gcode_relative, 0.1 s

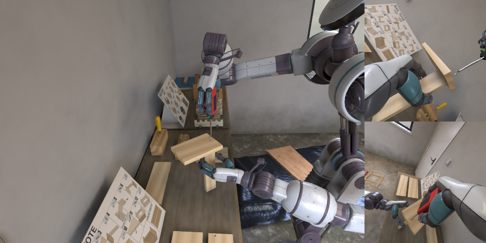R 555 132 1278, -2 0 -100, 41 91 -1, 36, tips 22 29 153, 30 84 154, 6 85 154. L 569 140 1034, 56 -82 9, -82 -56 -5, 48, tips 22 -23 153, 30 -92 154, 6 -92 155. Base. Camera 531 980 1704, 15 -86 -49, -99 -12 -9

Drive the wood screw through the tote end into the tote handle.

T1 G91 G1 X1.5 Y-0.9 Z0.5 A0.0 B0.0 C0.0 S20.7
T2 G91 G1 X0.0 Y0.0 Z0.0 A0.0 B0.0 C0.0 S33.5
